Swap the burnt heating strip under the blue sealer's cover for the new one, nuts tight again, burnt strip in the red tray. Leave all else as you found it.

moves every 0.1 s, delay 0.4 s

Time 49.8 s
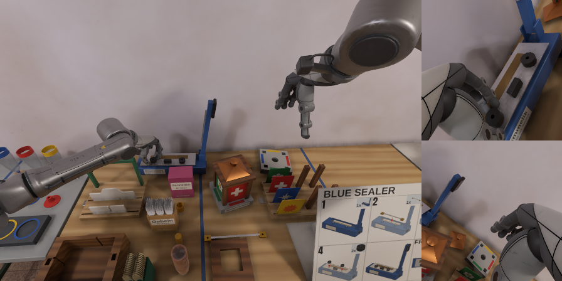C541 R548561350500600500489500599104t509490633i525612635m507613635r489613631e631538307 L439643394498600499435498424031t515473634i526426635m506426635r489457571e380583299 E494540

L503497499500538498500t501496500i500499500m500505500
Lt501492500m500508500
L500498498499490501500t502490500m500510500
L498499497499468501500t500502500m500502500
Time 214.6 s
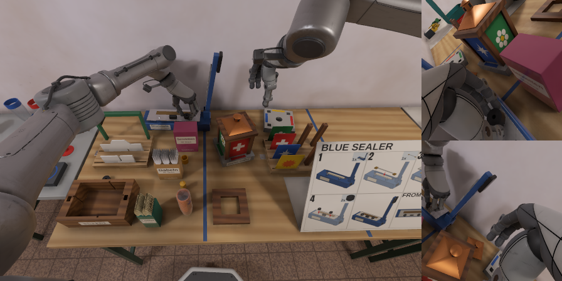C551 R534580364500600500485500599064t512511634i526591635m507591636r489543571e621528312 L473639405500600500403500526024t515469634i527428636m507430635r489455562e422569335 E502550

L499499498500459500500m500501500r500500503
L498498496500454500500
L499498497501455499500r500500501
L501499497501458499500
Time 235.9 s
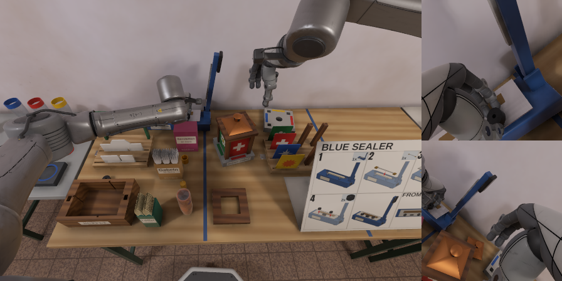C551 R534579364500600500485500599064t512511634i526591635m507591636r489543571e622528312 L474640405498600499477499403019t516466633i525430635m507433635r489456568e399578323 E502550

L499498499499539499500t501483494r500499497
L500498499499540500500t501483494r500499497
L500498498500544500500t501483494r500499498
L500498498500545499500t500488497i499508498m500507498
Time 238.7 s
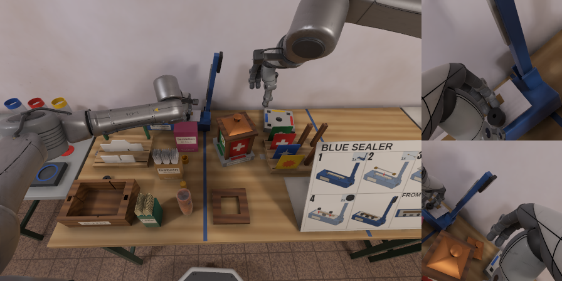C551 R534580364500600500485500599064t512511634i526591635m507591636r489543571e621528312 L473640405501600499506499400031t515473635i525426636m506426635r489457571e406584324 E502550

L500499499500507501500t501494500i500506500m501510500
L499499499501533501500t500500499i500501499m501502499e469490496
L499500498501546500500t501490497i499506498m500502498
L499500498500549499500t502482495i499509497m499505497r500500497
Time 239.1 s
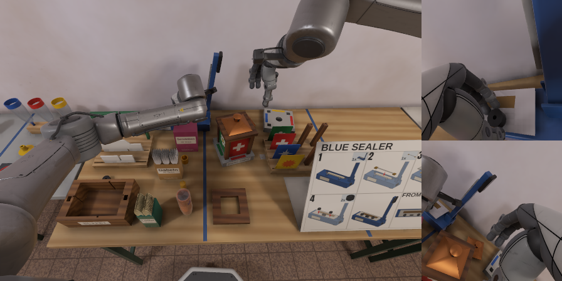C551 R534580364500600500485500599064t512511634i526591635m507591636r489543571e621528312 L474639405501600500562499421023t515469635i525430636m506429636r489457571e420588327 E502550

L499499499499550499500t503476492i498514496m499509496
L500499499500550499500t502478493r500500497e472476496
L500499499500549499500t502479493r500500497
L500499498500548499500t502479493r500500497
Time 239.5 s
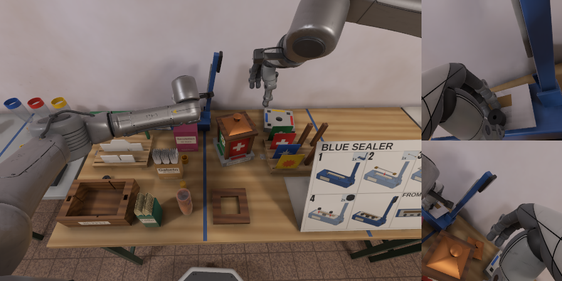C551 R534579364500600500485500599064t512511634i526591635m507591636r489543571e622528312 L474639405499600500519500402020t516467634i526430636m507432635r489457571e405583324 E502550

L500499498499545499500t502479493r500500497
L499499499499541499500t502479493r500499497
L499499499500539499500t502479493r500499497
L500498499500539500500t502479493r500499497
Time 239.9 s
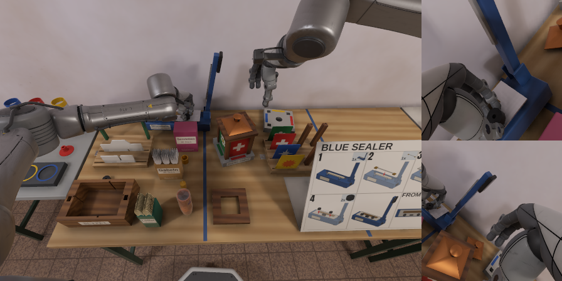C551 R534580364500600500485500599064t512511634i526591635m507591636r489543571e622528312 L473640405499600500449499414018t516465634i526430636m506433635r489456566e396571324 E502550

L500499499499542500500t502480493r500499498
L500499499499546500500t501482494i498514496m500508497
L500498497499540499500t501492498i499506499m500504499
L500498497499528500500t500501500i499500500m499500500r500501501
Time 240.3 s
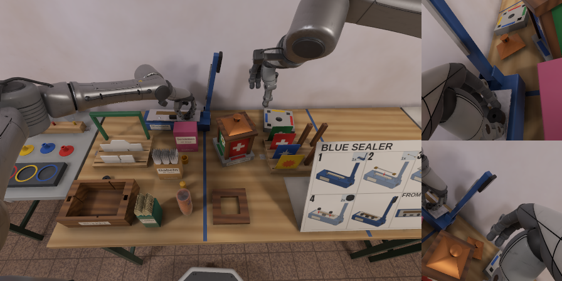C551 R534580364500600500485500599064t512511634i526591635m507591636r489543571e621528312 L473640405499600501409500459018t516465634i526430636m506433635r489455562e401564329 E502550

L500499497499502501500i500499500m500499500
L499499498500473502500e469496491
L498498497500457501500t500500499i500499500m501499500
L498499497500455499500t500501500i500498500m500498500
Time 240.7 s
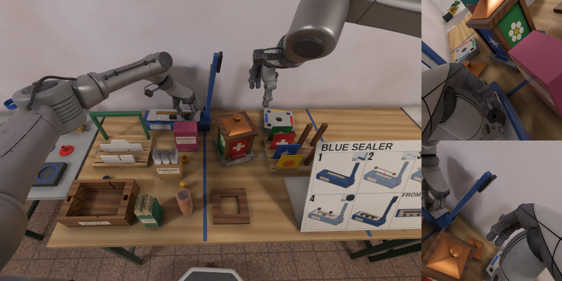C551 R534580364500600500485500599064t512511634i526591635m507591636r489543571e621528312 L473640405501600501401501516019t516466634i526429636m506432635r489455561e419568334 E502550

L499499498501458499500t499506500i500495499m500495499r500500502
L501499498501460499500i499496499m500496499r500501505e479499490
L503499497501460499500i499499499r500501506e485524486
L503500496501457499500t500501500i500501500m501500500r500500506e493541485
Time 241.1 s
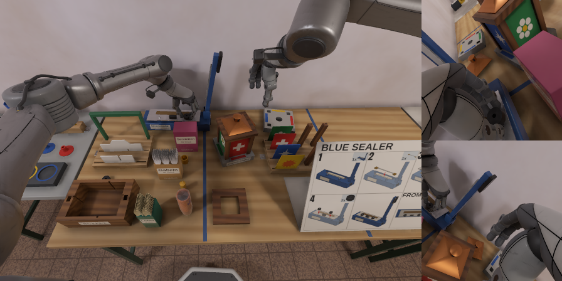C551 R534579364500600500485500599064t512511634i526591635m507591636r489543571e622528312 L473639405498600499402498479023t516468634i526428636m506429636r489456562e403564330 E502550

L501499498501454499500i500502500r500500504e503542488
L501498499502451499500
L502499499502450500500r500500501
L502499499501450500500r500500501e533524506
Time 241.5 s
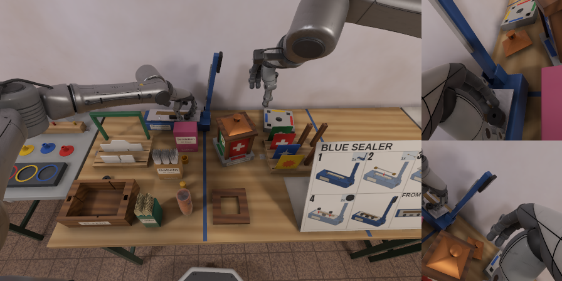C551 R534580364500600500485500599064t512511634i526591635m507591636r489543571e621528312 L473640405499600499431498427033t515473634i526424635m506424635r489457568e396571324 E502550

L502498500501450500500
L502498500501450501500
L501499499501456501500t501497500i500503500m500503500e547511510
L501499498501467501500t501493500i500507500m500506500
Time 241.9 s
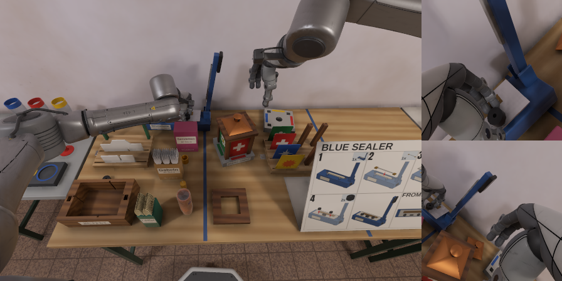C551 R534580364500600500485500599064t512511634i526591635m507591636r489543571e621528312 L473640405500600499495499400032t515473634i526426635m507425635r489457571e404584323 E502550

L501498499501489501500t502491500i500509500m500509500
L500499499500519501500t502490500i500505500m500510500
L499499499500540500500t500495498i499503498m500501499r500500499e463489495
L499499498500548500500t501487495i499507497m499503497r500500497
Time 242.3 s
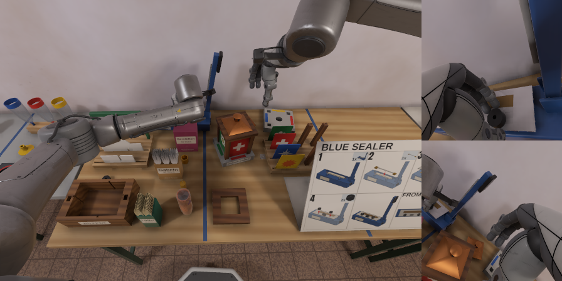C551 R534580364500600500485500599064t512511634i526591635m507591636r489543571e621528312 L473640405501600500558499418028t515471634i526427635m507427635r489457571e420589326 E502550

L499499498500549499500t502480492i498511496m499507495
L499499499500549499500t501481494r500500497e467479494
L499498499500550499500t501481494i498513497m500508497r500500497
L500498499500550499500t501482494r500500497
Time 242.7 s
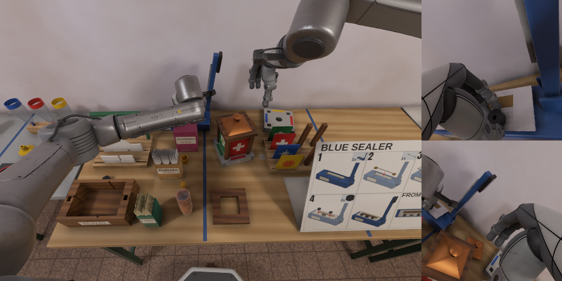C551 R534580364500600500485500599064t512511634i526591635m507591636r489543571e621528312 L474640405499600500529500404020t516467634i526430636m507432635r489457571e408585325 E502550

L500498499500547498500t501482494i498513496r500500497
L499499499499543499500t501482494r500499497
L499499499499540499500t501482494r500499497
L499498499500539500500t501482494r500499497
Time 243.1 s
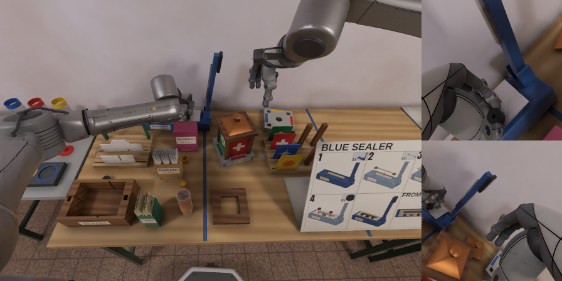C551 R534580364500600500485500599064t512511634i526591635m507591636r489543571e621528312 L473640405499600500458499409018t516465634i526430636m506432634r489457566e397575323 E502550

L499498499500541500500t501482494r500499498
L500498499499545500500t501482494
L500498498499545499500t500488496i499509497m500505498
L500498498499535499500t500497499i500502499m500501499
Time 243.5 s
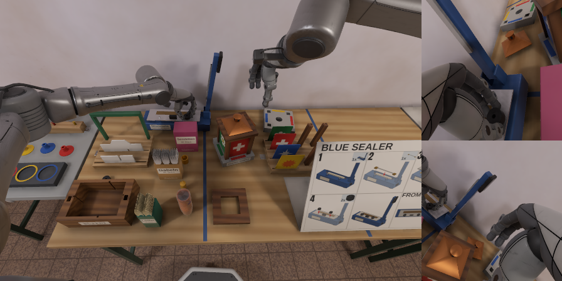C551 R534580364500600500485500599064t512511634i526591635m507591636r489543571e621528312 L473640405499600500413499451018t516465634i526430636m507432634r489456563e400565328 E502550

L500498497499523500500t500501500i500499500m500499500r500501501
L500498497499511501500
Lt500501500i499500500
Lt500501500i500499500m500499500
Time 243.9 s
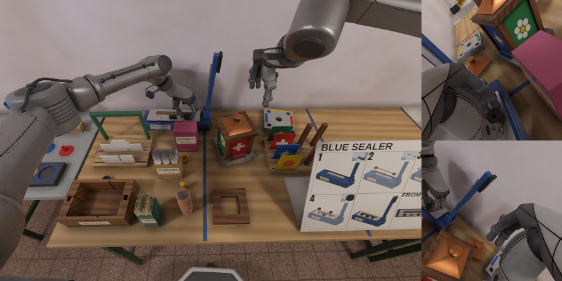C551 R534580364500600500485500599064t512511634i526591635m507591636r489543571e621528312 L473640405501600501401500512019t516466634i526430635m507431635r489455561e417568334 E502550

Lt500503500i500497500m500496500
Li500497500
Lm500497500
L500499498501494500500t500502500m500499500r500500503
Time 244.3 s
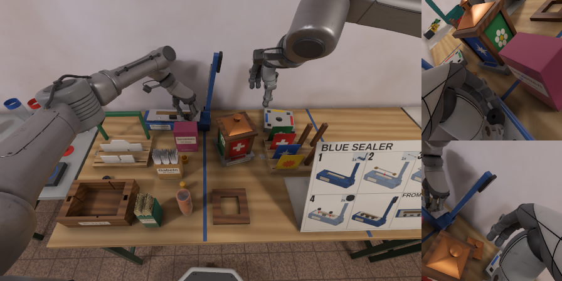C551 R534580364500600500485500599064t512511634i526591635m507591636r489543571e621528312 L473640405500600500403500526023t516468634i526428636m506430635r489456562e423568335 E502550

L499499499501476500500t500502500r500501506
L498499498500460500500i500501500r500501506e449496485
L498498497500454500500r500500505
L499498497501455499500r500500503
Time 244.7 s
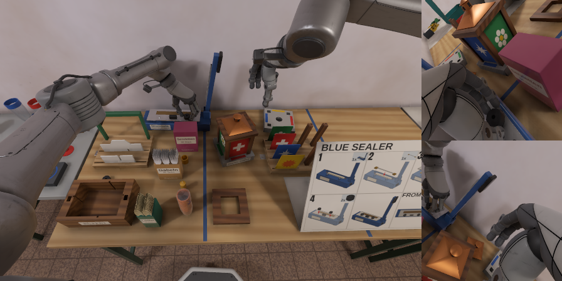C551 R534580364500600500485500599064t512511634i526591635m507591636r489543571e621528312 L473640405500600500403500525029t515470634i526425636m506426635r489456562e421568335 E502550

L501499497501458499500t500501501r500500502e474495489
L502499497501459499500i499500500e482512488
L503500497501457499500
L501499498501454499500
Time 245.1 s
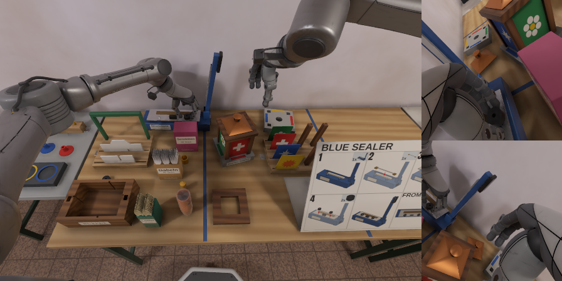C551 R534580364500600500485500599064t512511634i526591635m507591636r489543571e622528312 L473640405498600499405498470030t515472634i526426636m506426635r489457569e402564329 E502550

L501499498502452499500
L501499499502451500500m500500501r500500501
L502499499501451501500
L501499500501451501500
